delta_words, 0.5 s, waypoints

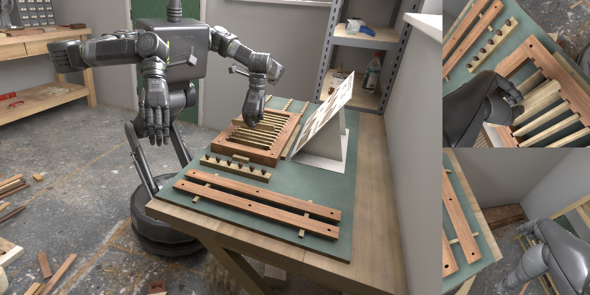R -140 347 734, 0 100 0, 20 0 -98, 96, tips 15 -12 123, 21 106 124, 4 106 125, -13 107 122, -28 104 102. L 141 440 1043, 25 88 40, 37 -47 80, 0, tips 16 -39 124, 23 -55 125, 6 -54 125, -10 -43 56, -22 -42 51. Base. Camera 1333, 2 47 88, 100 -5 0

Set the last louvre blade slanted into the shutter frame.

R left 1 L left 35 down 11 near 95 tipaway 3 tipright 2 close 1t504460476i495522488m499522486r500500500l500500500 B500500500
